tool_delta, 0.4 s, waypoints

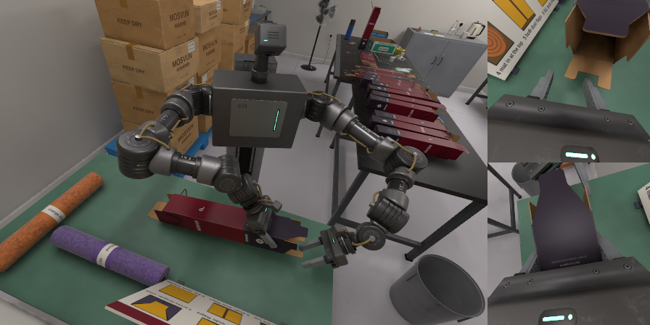R 167 665 394, 61 77 -20, -32 0 -95, 85. L 262 700 332, -80 60 -5, 12 24 96, 56. Base. Camera 786, 6 68 73, 100 -9 0

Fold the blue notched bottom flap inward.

R500501501500500500493 L533500508500500500500 B500500500
